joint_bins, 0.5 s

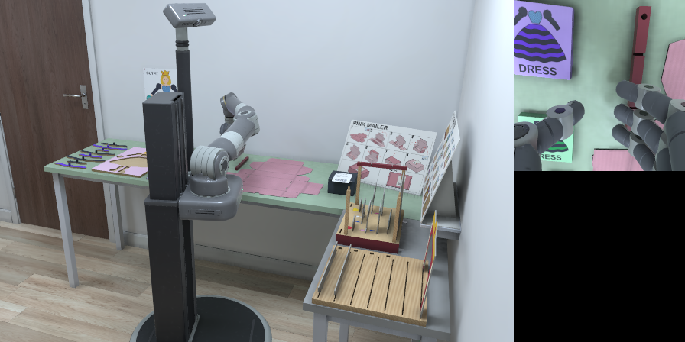R joints -70 81 82 45 -114 110 93, 25 748 61, 0 0 -100, 97 -24 0, 35, tips 0 -30 176, 30 28 178, 0 28 178, -30 28 178. Torso joints 647. Base. Camera 389 -1636 858, -9 93 -35, 100 10 0

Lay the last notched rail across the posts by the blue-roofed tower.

128 129 120 107 134 127 101 59 128 128 128 128 128 128 128 128 128 128 128 128 128 128 128 128
